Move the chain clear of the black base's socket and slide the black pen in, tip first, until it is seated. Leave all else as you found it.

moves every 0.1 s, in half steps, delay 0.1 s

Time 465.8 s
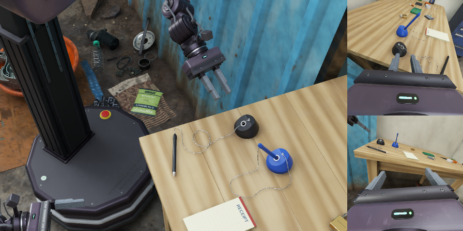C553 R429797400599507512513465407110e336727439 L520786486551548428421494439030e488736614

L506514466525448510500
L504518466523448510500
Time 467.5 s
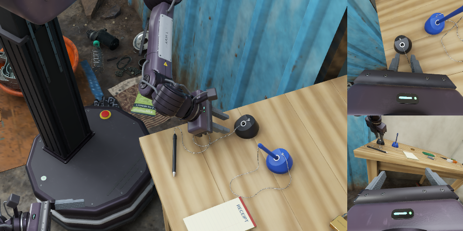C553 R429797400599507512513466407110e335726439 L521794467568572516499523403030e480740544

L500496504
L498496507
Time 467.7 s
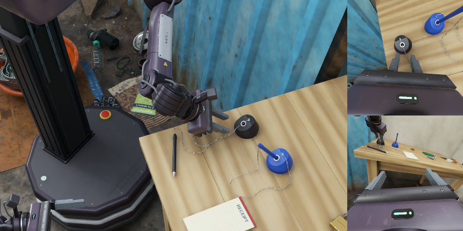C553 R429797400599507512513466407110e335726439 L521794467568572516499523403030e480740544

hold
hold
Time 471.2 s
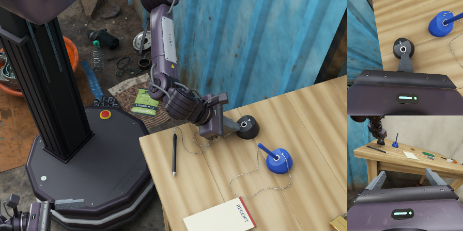C553 R429797400599507512513465407110e336726439 L528801469568571515499522403000e477742545

L497488510500508500500
L498476516498518501500
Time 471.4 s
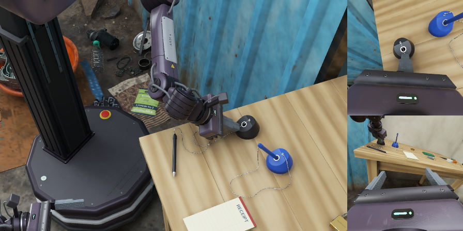C553 R429797400599507512513466407110e336726439 L528801470568571515498523403000e478742545

L499470524499530503500
L501474532501542502500
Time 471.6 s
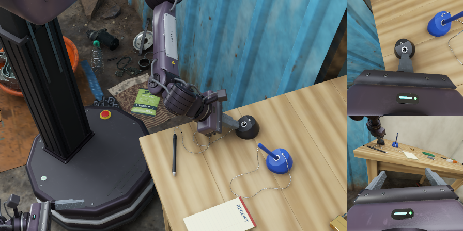C553 R429797400599507512513466407110e335726439 L528799471569572510492522403000e481743550

L507480534500550500500
L513488534499552498500
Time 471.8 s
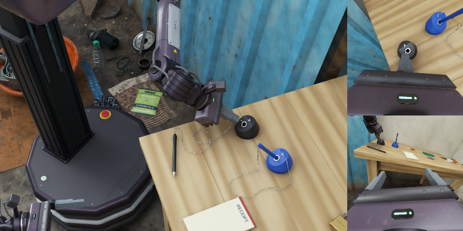C553 R429797400599507512514465407110e335726439 L528796474569572500476522405000e485745561

L520492531499554498500
L526498524500556500500e475522596
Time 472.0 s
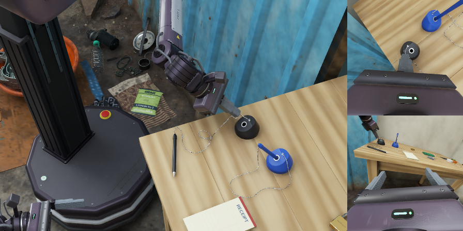C553 R429797400599507512514465407110e335726439 L529794478568572486458522412000e485748573

L531502518500556500500e474514578
L530504512500552500500e480508553
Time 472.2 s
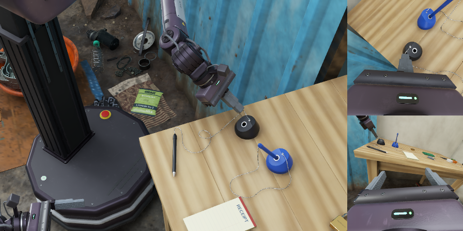C553 R429797400599507512513465407110e335727439 L532794480564572472440523423000e482750584

L529504508498548501525e498496535
L521504505498538501500e510490520
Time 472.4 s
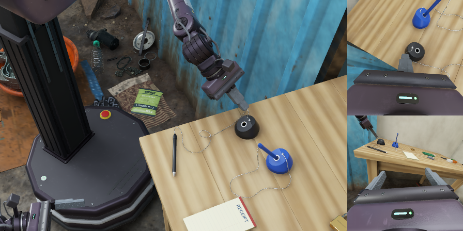C553 R429797400599507512513465407110e336727439 L536794481557572460426523437000e480751591

L515502505499524503500
L507500502501510502500
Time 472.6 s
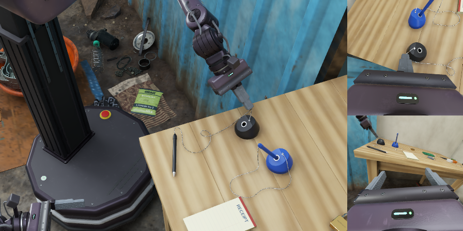C553 R429797400599507512514465407110e336727439 L538795482550571451417523448000e481750594

L503498501500502500500
hold
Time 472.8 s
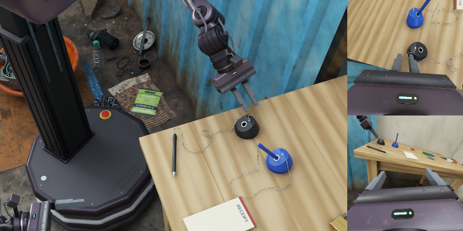C553 R429797400599507512514465407110e336727439 L539795482547572449415522452025e481749594

L499500503
hold
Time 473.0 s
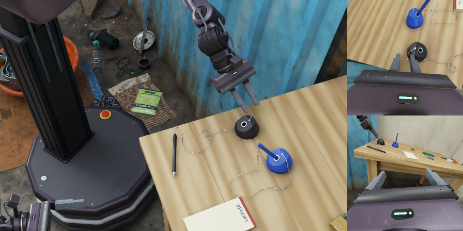C553 R429797400599507512513466407110e336727439 L539795482548572449415523452025e481749594

hold
hold
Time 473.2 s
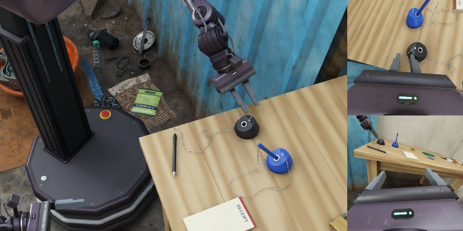C553 R429797400599507512513466407110e336727439 L539795482548572449415523452025e481749594

hold
hold
L501498502
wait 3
L497494503
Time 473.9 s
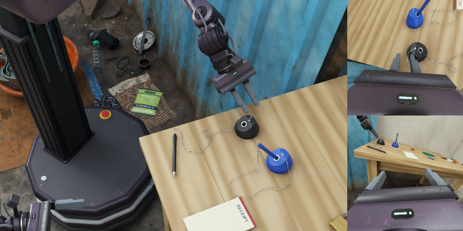C553 R429797400599507512513466407110e336727439 L539795482548572449415523452025e481749594

L493488505500502500500
L482482505501504502500
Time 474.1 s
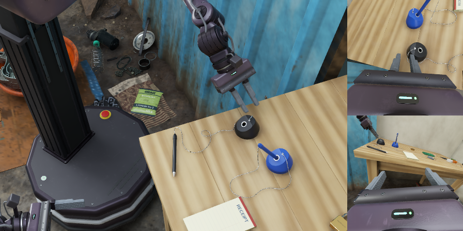C553 R429797400599507512513466407110e336727439 L539794482547572449415523452025e481749594

L468480501501506504500
L450480492503512507500
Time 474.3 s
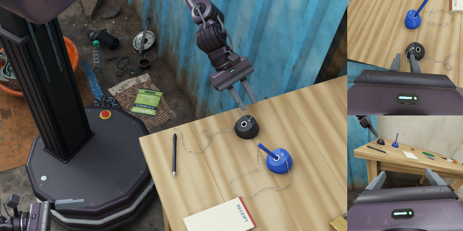C553 R429797400599507512513465407110e336727439 L537792482546572448414522454025e481749595

L430484480505516509500
L414490467507522512500e482518464
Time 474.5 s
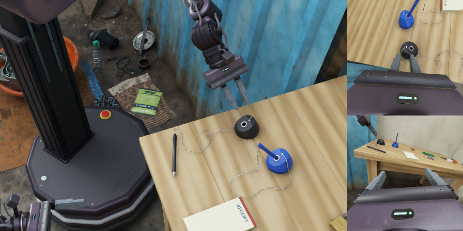C553 R429797400599507512513465407110e336727439 L530790480541574447411520459025e480750594

L404498458508526514500e477522447
L399502455510528515500e476520438
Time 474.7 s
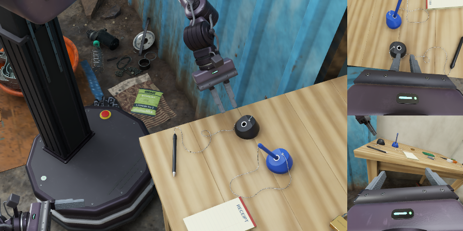C553 R429797400599507512513466407110e336727439 L520790476533578446407517468025e478752591

L397502454510528515500e476514432
L399502455508528516500e475510430
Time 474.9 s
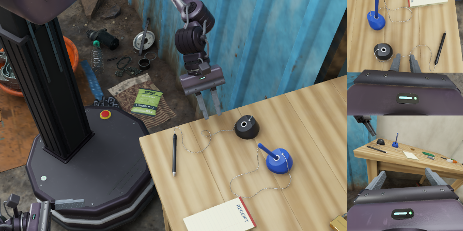C553 R429797400599507512513466407110e335727439 L509790470522581446403512479025e476754585

L403502460508528516500e477508430
L418500465507522512500e480504437
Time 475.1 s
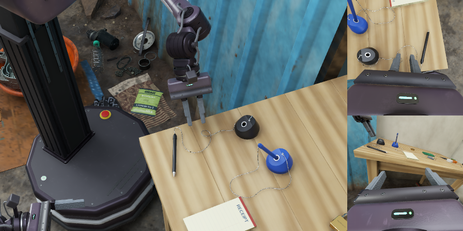C553 R429797400599507512513466407110e336727439 L498791465512584447401507489025e473755578

L436500473506518510500
L455500483503514507500
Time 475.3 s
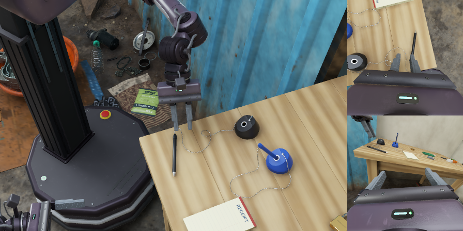C553 R429797400599507512513466407110e335727439 L489791461504586449400503497025e471756571

L473498491502508506500
L487500499
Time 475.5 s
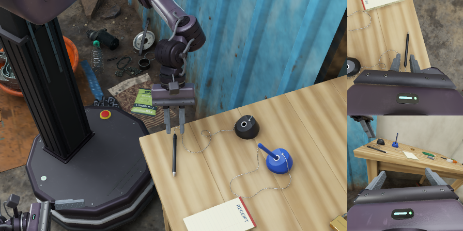C553 R429797400599507512513466407110e335727439 L485791460500586450400501502025e470756567

L496498501
hold
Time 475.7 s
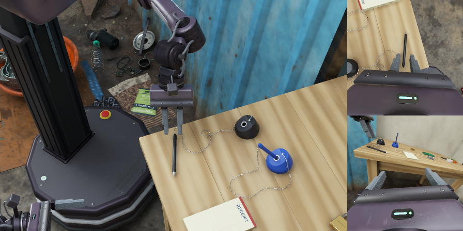C553 R429797400599507512513465407110e335726439 L484791459499587450400500503025e469755566

hold
L500506500
L500516496
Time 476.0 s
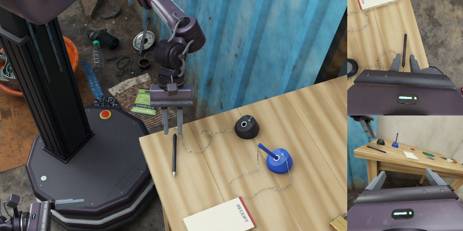C553 R429797400599507512513465407110e335727439 L484791459499587450400500503025e469755566

L501528491
L502538489
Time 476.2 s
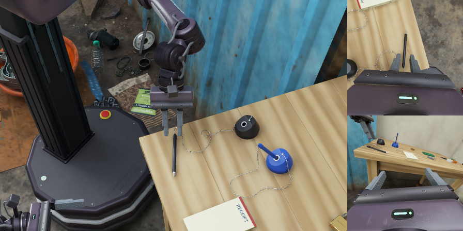C553 R429797400599507512513465407110e335727439 L484793459498587450400500503025e470755566

L501540491
L502534493499498498500
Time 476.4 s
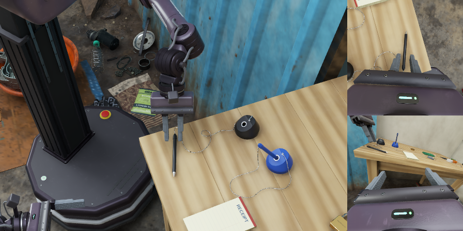C553 R429797400599507512513466407110e335727439 L485797457498587450400500503025e471755566

L500526494e497500499
L501520497498500501475
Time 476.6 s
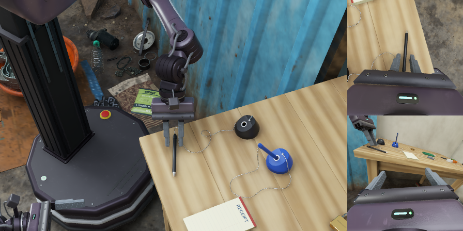C553 R429797400599507512513466407110e335727439 L485801456499587450400500502025e471755567

L497512499
L501506502
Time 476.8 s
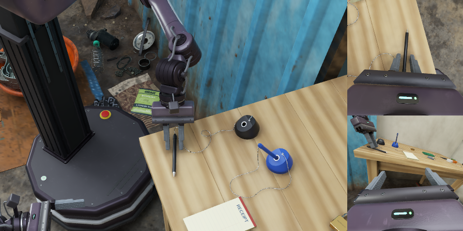C553 R429797400599507512513465407110e335726439 L485804455499587450400500502025e471755567

L501502502
hold
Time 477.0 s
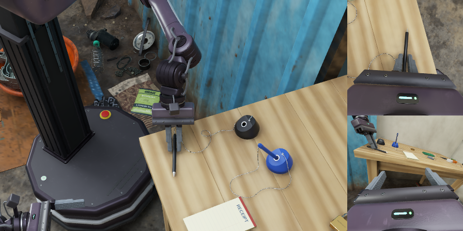C553 R429797400599507512513466407110e336726439 L485805455499587450400500502009e471755567

hold
L499494503500498500500
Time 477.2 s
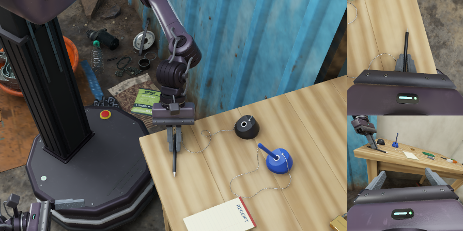C553 R429797400599507512513465407110e336727439 L485805455499586450400500502009e471755567

L501488502
L503476503500494504500
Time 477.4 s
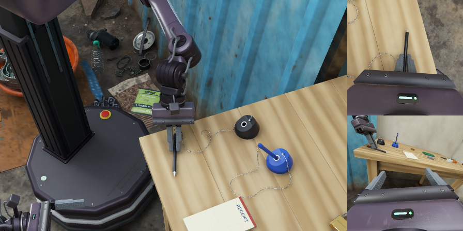C553 R429797400599507512513466407110e336727439 L485804455499587450400500501009e471755567

L504466505497488510500
L506460504497482514500
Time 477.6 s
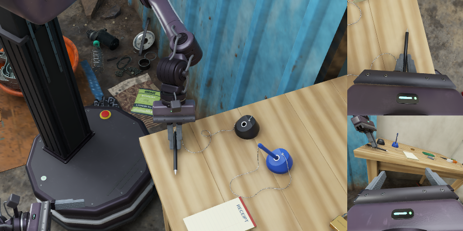C553 R429797400599507512513466407110e336727439 L485801455499586450400497498009e471755567

L511458506497474520500
L514462508495466526500e468508483
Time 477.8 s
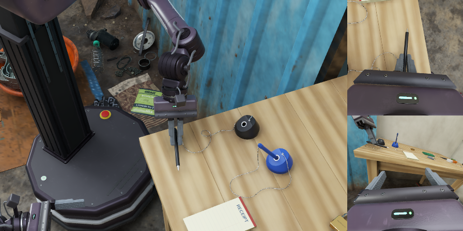C553 R429797400599507512513465407110e336727439 L486797455498586448401491490009e469755566

L516466507493460531500
L516470509492456535500
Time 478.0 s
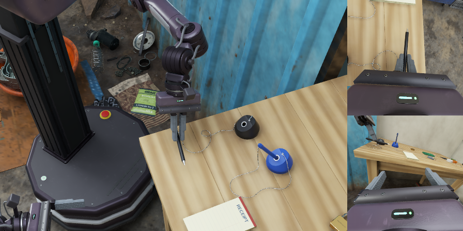C553 R429797400599507512513466407110e335726439 L488793456496584446405480477009e466756564

L520472507492454535500
L520474507492454535500
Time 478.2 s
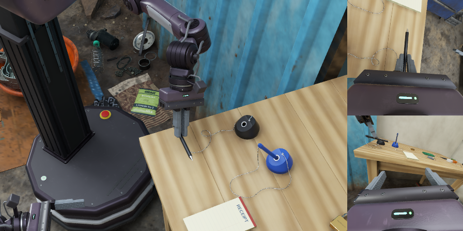C553 R429797400599507512513465407110e336726439 L490790457494582442414467462009e462757563

L520474507493454537500e462504478
L521476509493452537500
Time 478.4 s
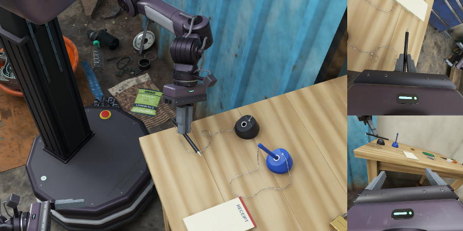C553 R429797400599507512513465407110e336726439 L492787457493579439427454449009e458758562

L520474507495452536500e481500490
L523474508493452537500e492500495
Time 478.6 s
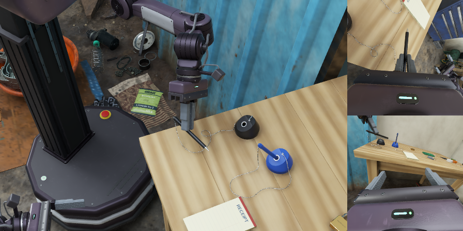C553 R429797400599507512513466407110e336727439 L495785458494576436446443438009e453758559

L525474510492452535500e496502500
L523478510492452535500e500502506
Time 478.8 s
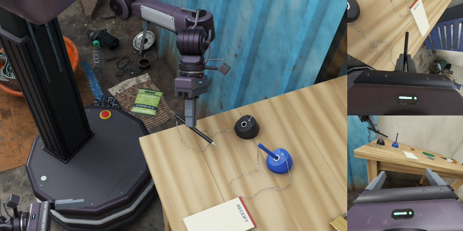C553 R429797400599507512513466407110e336727439 L497782459495574433466435432009e452758559

L525480510493452537500e500502506
L528484511493454537500e500502504
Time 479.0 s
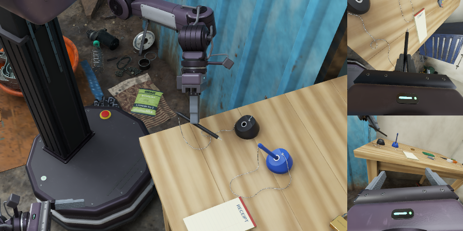C553 R429797400599507512513465407110e335727439 L500779459498572430489430429009e452759560

L532488511493454537500e496502506
L535490512492452535500e490502502
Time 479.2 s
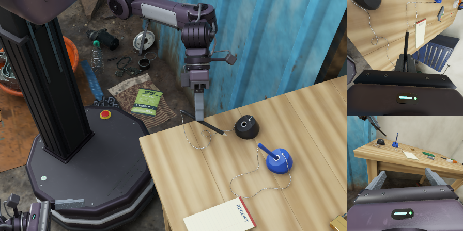C553 R429797400599507512513466407110e335727439 L503778460500569428511429431009e451759560

L536492516492452535500e494502507
L536496516493452537500e496502506
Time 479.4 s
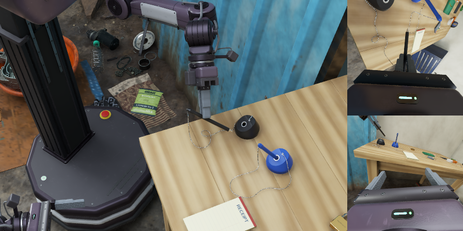C553 R429797400599507512514466407110e335727439 L507777461504568427533430437009e450759561

L536496516493452537500e500502506
L535496514492452535500e494502500
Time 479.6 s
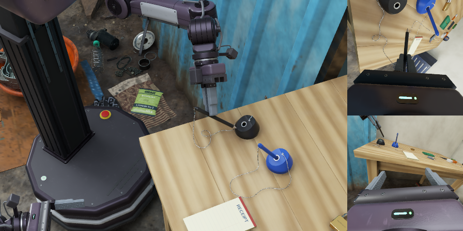C553 R429797400599507512513465407110e336726439 L511777463508567426554435447009e450759561

L534494515491456533500e496500500
L528494513494462528500e503500503
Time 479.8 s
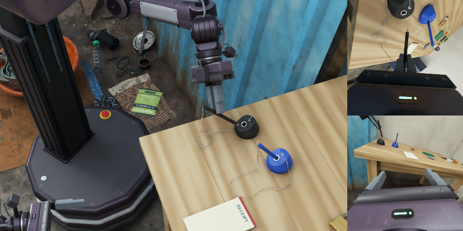C553 R429797400599507512513466407110e335727439 L515777464513566426571442460009e449760562

L524496512496470523500e502500499
L516498509498480516500
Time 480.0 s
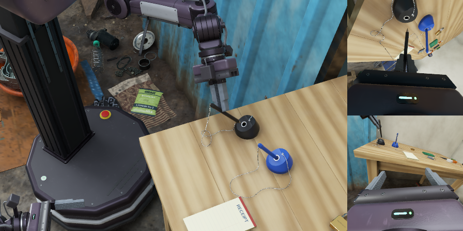C553 R429797400599507512513465407110e335727439 L518776465516566426581449472009e449760562

L508498505497488510500
hold
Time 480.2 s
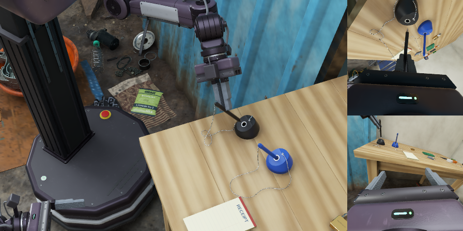C553 R429797400599507512513466407110e335727439 L520776466517566427586453478009e449760561

L500498504500498500500
hold
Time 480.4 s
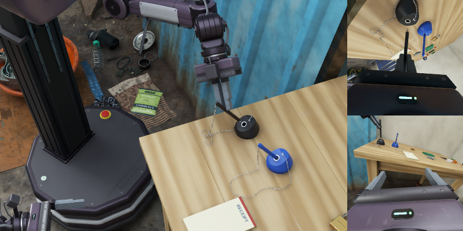C553 R429797400599507512513466407110e335727439 L520776466518566427586454479009e448760561

hold
hold
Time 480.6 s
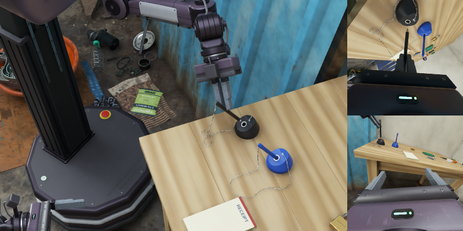C553 R429797400599507512513465407110e335727439 L520776466518566427586454479009e448760561

hold
hold
